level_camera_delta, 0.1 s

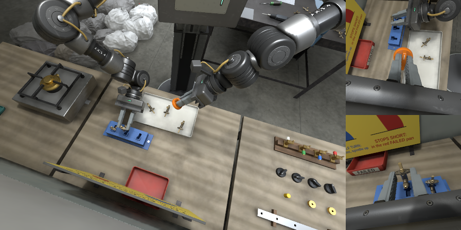R -169 636 248, -26 37 -89, -96 -1 28, 28. L 55 476 280, -65 76 -2, 29 27 92, 10. Base. Camera 1562, 5 90 43, 100 -5 0

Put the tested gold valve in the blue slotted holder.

R500502500498502500472 L502501500500500500490
